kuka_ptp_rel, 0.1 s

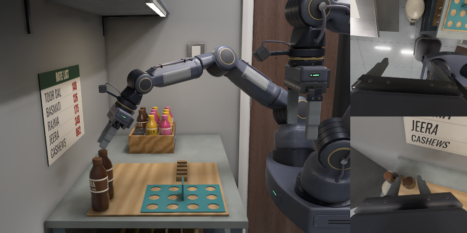R joints -22 61 7 48 -32 47 14, 716 55 198, 53 21 -82, 36 -93 0, 45. L joints -8 -26 -15 104 -27 98 -10, 218 382 335, 0 0 -100, 0 -100 0, 110. Torso joints 535. Base. Camera 437 1048 510, 5 -97 -23, -100 -5 -2

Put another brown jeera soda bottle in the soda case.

R: PTP_REL {A1 0.24, A2 0.45, A3 -0.16, A4 0.75, A5 -0.14, A6 -1.19, A7 0.10}
